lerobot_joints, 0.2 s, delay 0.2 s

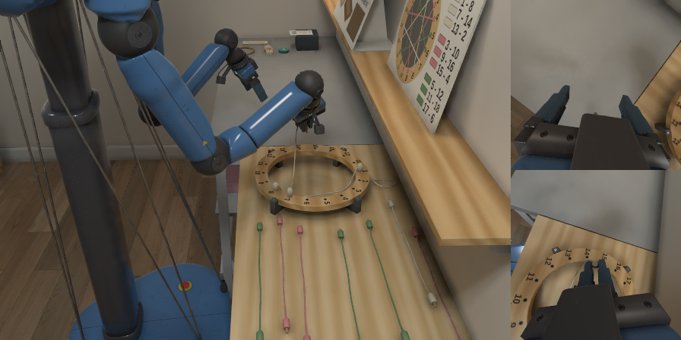R joints -27 18 98 28 -92 -77, 504 118 908, 10 58 -81, 91 27 31, 13. L joints 34 -10 134 4 -97 -11, 388 403 904, 42 20 -89, 37 -93 -3, 94. Torso joints 651. Base. Camera 215 -1175 1578, 9 84 -53, 99 -12 -2
{"right_j1.pos": -27.1, "right_j2.pos": 18.3, "right_j3.pos": 97.7, "right_j4.pos": 27.9, "right_j5.pos": -92.1, "right_j6.pos": -77.2, "right_grip.pos": 14, "left_j1.pos": 34.0, "left_j2.pos": -9.8, "left_j3.pos": 134.3, "left_j4.pos": 4.2, "left_j5.pos": -97.1, "left_j6.pos": -11.3, "left_grip.pos": 100, "t1.pos": 651.4, "forward.pos": 0.0, "left.pos": 0.0, "turn_left.pos": 0.0}

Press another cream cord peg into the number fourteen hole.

{"right_j1.pos": -26.5, "right_j2.pos": 26.0, "right_j3.pos": 74.8, "right_j4.pos": 36.4, "right_j5.pos": -92.5, "right_j6.pos": -76.1, "right_grip.pos": 0, "left_j1.pos": 34.0, "left_j2.pos": -9.8, "left_j3.pos": 134.4, "left_j4.pos": 4.3, "left_j5.pos": -97.1, "left_j6.pos": -11.4, "left_grip.pos": 100, "t1.pos": 651.5, "forward.pos": -0.1, "left.pos": 0.0, "turn_left.pos": 0.0}
